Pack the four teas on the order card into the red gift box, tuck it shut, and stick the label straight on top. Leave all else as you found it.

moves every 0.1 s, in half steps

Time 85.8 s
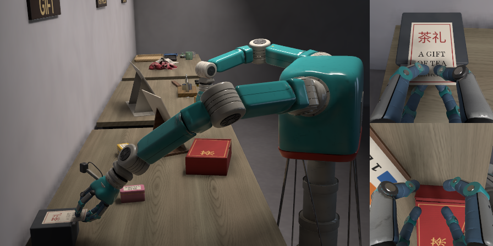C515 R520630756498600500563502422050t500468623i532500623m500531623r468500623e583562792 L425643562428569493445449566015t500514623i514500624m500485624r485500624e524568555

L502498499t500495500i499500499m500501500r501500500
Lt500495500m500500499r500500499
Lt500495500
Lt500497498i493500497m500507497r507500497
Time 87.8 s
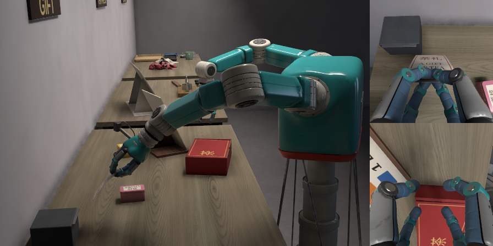C515 R520630756498600500563502422050t500468623i532500623m500532623r468500623e583562792 L447621589428569497448448568001t500507622i507500622m500492622r492500622e536555546

L557488591
L557490591500504500500
L557488591500504500500
L557488591500504500500e468494533
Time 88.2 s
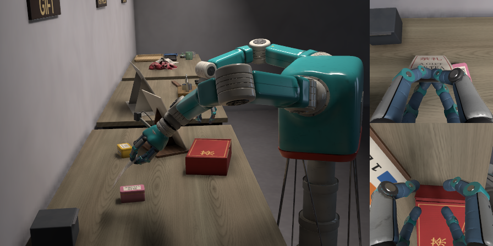C515 R520630756498600500563502422050t500468623i532500623m500532623r468500623e583562792 L458619607427569499450448569001t500507622i507500622m500492622r492500622e531554550

L557488591500506500500e463492543
L558490589e460496548
L558492589500504500500e456500555
L558492589500504500500e455500564
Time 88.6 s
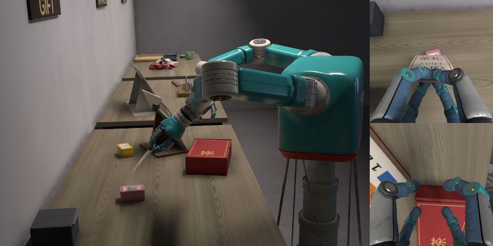C515 R520630756498600500563502422050t500468623i532500623m500532623r468500623e583562792 L472617630427568502453448571001t500507622i507500622m500492622r492500622e523553561

L558492589500504500500e454502577
L559492591500504500500e456502582
L559494591500504500500e459502592
L558494589501504502500e465502597
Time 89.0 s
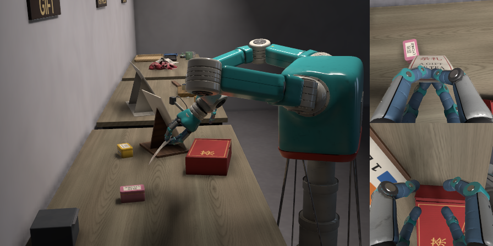C515 R520630756498600500563502422050t500468623i532500623m500532623r468500623e583562792 L485617650427568504455448573001t500507622i507500622m500492622r492500622e513553579

L558496589501506502500e471506605
L558498589e478506607
L558498589500504500500
L558500589500504500500
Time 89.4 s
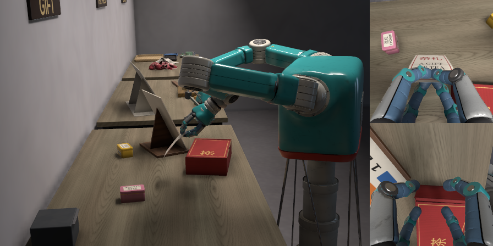C515 R520630756498600500563502422050t500468623i532500623m500532623r468500623e583562792 L498617670427568506458448574001t500507622i507500622m500492622r492500622e508555603

L558500589501504502500
L558502589501504502500m501508496r508501495e512510609
L559504591501506502500m501507496r508501495
L560506588m501507496r508501495
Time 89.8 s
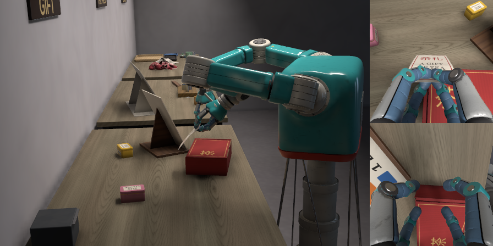C515 R520630756498600500563502422050t500468623i532500623m500532623r468500623e583562792 L511618691426567509461448576001t500506622i507500622m500492622r492500622e511558627

L560508586500504500500m501508496r508501496
L555510584500504500500m501508496r508501496
L550514575501504502500m501508496r508502496
L541514559501504502500m501508496r508502496
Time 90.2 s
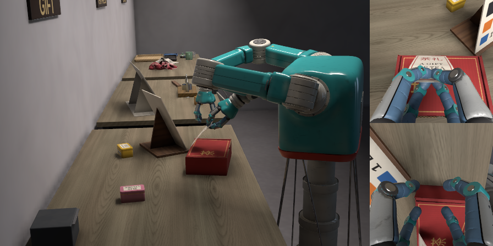C515 R520630756498600500563502422050t500468623i532500623m500532623r468500623e583562792 L521621707426567510463448577001t500506622i507500622m500492622r492500622e519562647

L529516541m501508496r508502496
L518512524502502499500m501508496r508502496
L507504508m501508495r508502495
Lm501508495r508502495
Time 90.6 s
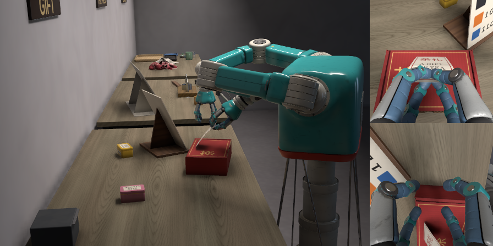C515 R520630756498600500563502422050t500468623i532500623m500532623r468500623e583562792 L525624713426567511464447577001t500506622i507500622m500492622r492500622e523565653

Lm501508495r508502495
Lt500494496m501507496r508502496
L503498497m501507496r508502496
L505500496m501507496r508502496
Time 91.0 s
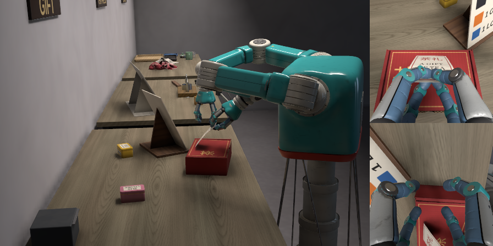C515 R520630756498600500563502422050t500468623i532500623m500532623r468500623e583562792 L526624713427567512464447577001t500506621i507500621m500492622r492500622e522565652

L505508496m501507496r508502496
L508516498498502501500m501508496r508502496
L508520498m501508496r508502496
L506522498500500500500m501508496r508502496
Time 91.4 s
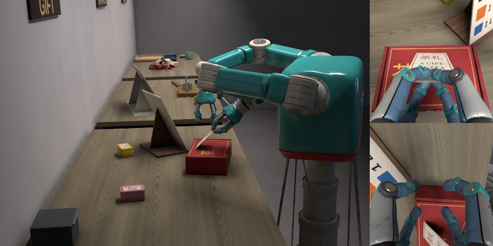C515 R520630756498600500563502422050t500468623i532500623m500532623r468500623e583562792 L527628712426567511465448578001t500506621i507500622m500492622r492500622e523567653

R500498485 L508526498m501508496r508502496
R495500464 L514530498m501508496r508502496
R492500440e470494470 L518532497m501508496r508502496
R490502426 L520530496m501508496r508502496
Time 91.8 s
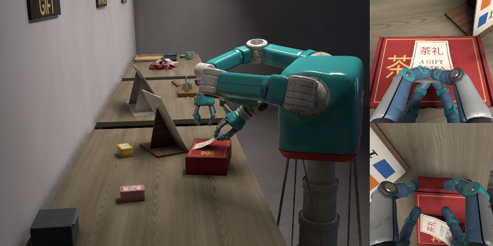C515 R518631747498600500563502422050t500468623i532500623m500532623r468500623e579562788 L529635712426567511465448577001t500506621i507500622m500492622r492500622e524572655

R488504418500502500500 L520528496m501508496r508502496
R487506416 L516522497m501508496r508502496
R489508416501502502500 L512516498m501508496r508502496
R491512417501504502500 L510510497m501508496r508502496
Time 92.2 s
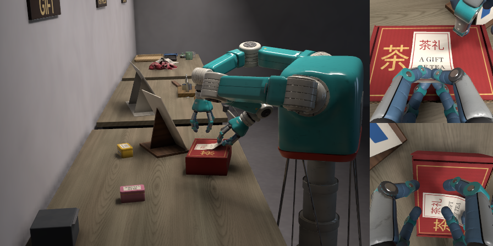C515 R515633731497600500562502421050t500468623i532500623m500532623r468500623e570564777 L532640712426567511465448578001t500506621i507500622m500492622r492500622e526576657

R494518425500504500500 L508504498i491500495m501508495r508502495
R497526434500504500500 Lm501508495r508502495
R500532452e481514464 Lm501508495r508502495
R504534474 Lm501508496r508503496
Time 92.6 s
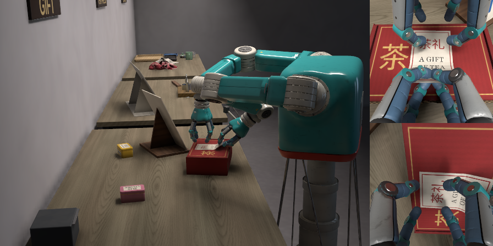C515 R514639717497600501559502420050t500468623i532500623m500532623r468500623e564567767 L532641711426567511465448577001t500506621i507500622m500492622r492500622e526576657

R507532488 Lm501508496r508503496
R508532493 Lm501508496r508503496
R508522498 Lm501508495r508503495
Lt500496497m501508495r508503495
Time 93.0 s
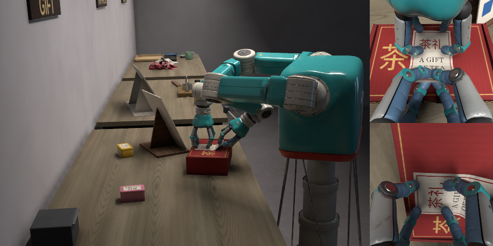C515 R515645715497600501559502420049t500468623i532500622m500531622r468500623e563570766 L532641711426567511465448577001t500506621i507500622m500492622r492500622e526576657

R504508501m500501501 Lt500494497i490500494m501510494r510503494
Lt500493496i488500493m501511493r512503493
Ri501500501m500501502 Lm501512493r512502493
Ri501500502m500502502 Lt500497498i494500497m501506497r506501497
Lt500501500i501500500m500499500r499500500
R504508501 Lt500502500i502500500m500498500r498500500
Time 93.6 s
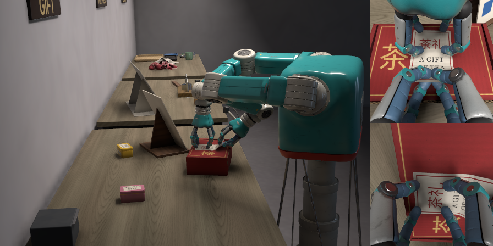C515 R515645715497600500559502420049t500468623i531500623m500531623r468500623e563571766 L533641711426567511465448577003t500508622i508500622m500491622r492500622e526576657

Lt500503500i503500500m500497500r497500500
Rm500503502
hold
Lr498500500
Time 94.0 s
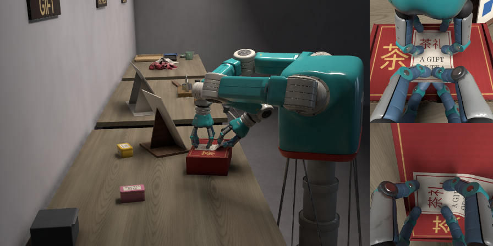C515 R515645715497600500559502420049t500468623i531500623m500530623r468500623e563571766 L533641711426567511464448577008t500510622i510500622m500489622r490500622e526576657

Rm500504502
Ri502500501 L504494501500500494500r498500500
L508492500499500484500
L515492500498500480500
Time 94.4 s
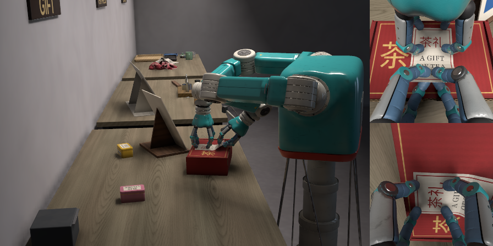C515 R515645715498600500559502420049t500468623i531500623m500530623r468500623e563570766 L533641711430571511461450578008t500510622i510500622m500489622r489500622e525576656

Rm500505501 L521492500496500480500
L529490498495502478500m500501499
Ri502500501 L532488496497502476500
L534488496496500474500m500502498r501500498
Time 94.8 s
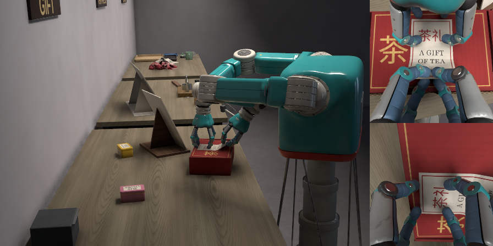C515 R515645715498600500560501420052t500468623i533500623m500534623r468500623e563571766 L537640711442581509454459579009t500510622i510500622m500488623r487500623e523577653

L534486496496500472500m500502498r502500498
R501502502i500500501m500500501 L528478483496500472500m500503498r502500499
R501490502501498502500i499500501m500499501 L512470465497500476500t500501500i501500500m500500499r500500501
R509480501501488502500m500498501 L500466444497500478500t500502501i502500501m500498501r499500501
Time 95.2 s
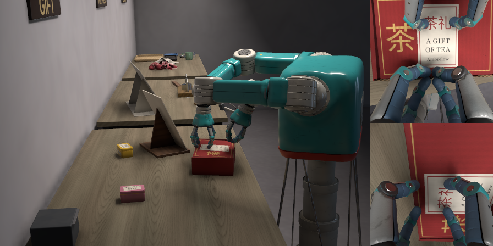C515 R516644715498600500561502421054t500468623i533500624m500535624r468500623e563570766 L542636705462592506447472580008t500511622i511500622m500490621r488500622e519576647

R520476498501474502500i499500500m500497500 L494462425496500480500t500503501i503500501r498500501
R532484494502464501500i499500499m500497499 L491462417497500484500m500497502
R538496495502462501500 L490464419496500489500r499500501
R532506494502464499500 L491476442498500492500r499500501e481484445
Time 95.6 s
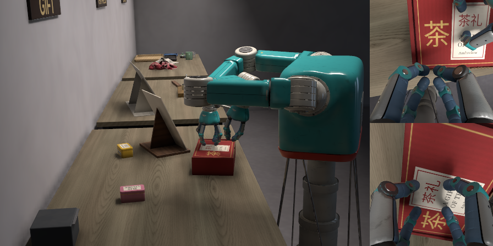C515 R522642714497600501579503439050t500468623i532500623m500532623r468500623e565568769 L540628688472596505444480581013t500513623i513500623m500487623r487500623e510573630

R520514498500464500500 L497490476e493488477
R512518498500474500500e501506502
R504518501500488500500
R501510498
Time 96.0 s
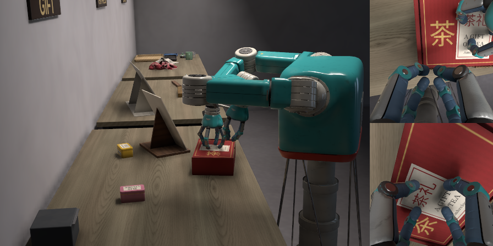C515 R524645714497600500588503453050t500468623i532500623m500532623r468500623e565569770 L540628687473596505444480581013t500513623i513500623m500487623r486500623e509572627

R502508499
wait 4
Ri499500501
L499498502
Rm500500501
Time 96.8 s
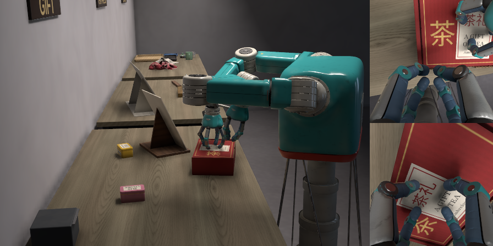C515 R524645713497600501588503453050t500468623i532500623m500532623r468500623e565569770 L540628687473596505444480581013t500513623i513500623m500487623r486500623e509572627

L500498500
hold
Rt500499500i500500501m500501501r499500500 Lt500502500i502500500m500498500r499500500
Rt500490500i510500501m500511500r490500500 L498494488t500510500i510500500m500490500r491500500
Rt500482500i521500500m500522500r482500500 L498490471t500518500i518500500m500482500r482500500
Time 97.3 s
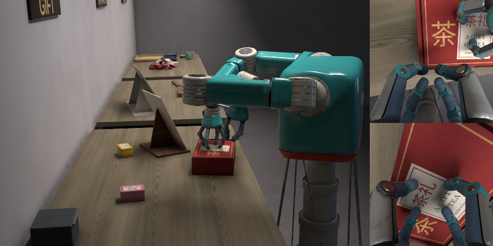C515 R524645713497600500588503453057t500464623i533500623m500534623r464500623e565569770 L539628685473596505444480581022t500518623i517500623m500483623r483500623e509571627

Rt500475500i534500499m500535498r475500500 L495484456t500523500i525500500m500475500r475500500
Rt500479500i541500496m500539496r477500500 L493476444t500525500i526500500m500474500r473500500
Rt500486500i536500494m500535494 L493470442m500481500
R503506503500502500500i529500493m500512498 L494468445t500510500
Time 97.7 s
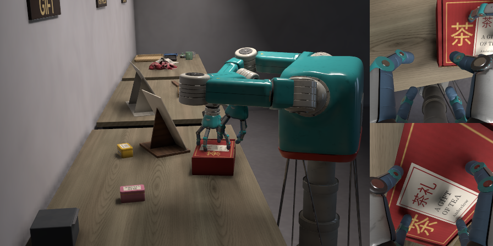C515 R524645713497600500588503453120t500440623i572500620m500573620r443500623e565569770 L538622673473596505444480581075t500545623i543500623m500457623r456500624e507568616

R501492504i503500500m500494502r494500500 L495470457i505500500
R501470504t500498500i489500504m500488504r494500500 L496474468
R505442511i484500505m500490503r498500500 L498482480
R511424522i488500503m500494501 L501490491m500499500
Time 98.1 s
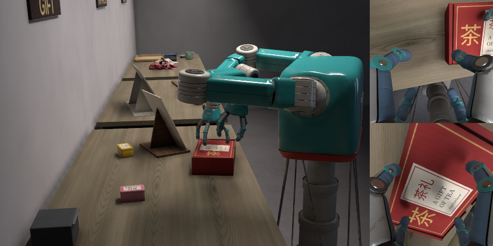C515 R524639715497600500588503452114t500438623i568500622m500565623r437500623e566566772 L537618667473596505444480581079t500546623i546500623m500454623r453500623e506565608

R512424534t500501500r501500500
R514434540
R516448537e528466531
R514462531
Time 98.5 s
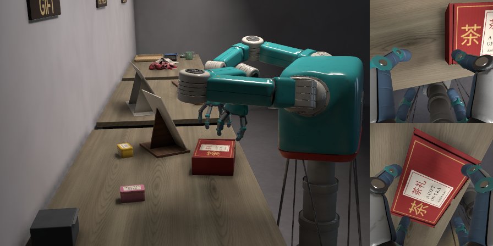C515 R528624724497600500588503452109t500439624i562500623m500561623r438500623e572558779 L537618667473596505444480581080t500546623i546500623m500454623r453500623e506565607

R508476520
R505490509
hold
L502498499
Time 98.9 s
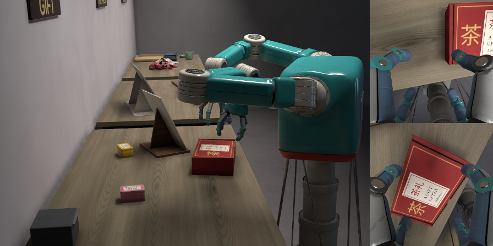C515 R528622726497600500588503452109t500439624i562500623m500561623r438500623e574556781 L537618667473596505444480581080t500546623i546500623m500454623r453500623e506565607

hold
hold
hold
hold
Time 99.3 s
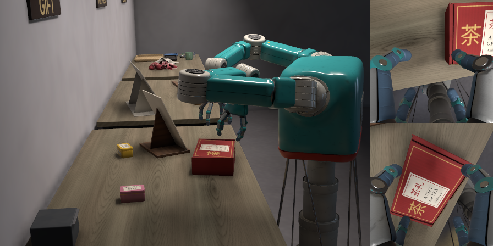C515 R528622726497600500588503452109t500439624i562500623m500561623r438500623e574556781 L537618667473596505444480581080t500546623i546500623m500454623r453500623e506565608

hold
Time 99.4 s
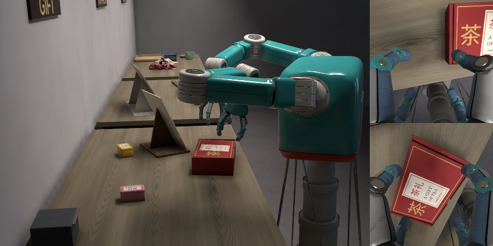C515 R528622726497600500588503452109t500439624i562500623m500561623r438500623e574556781 L537618667473596505444480581080t500546623i546500623m500454623r453500623e506565608

hold
hold
hold
hold
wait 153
done
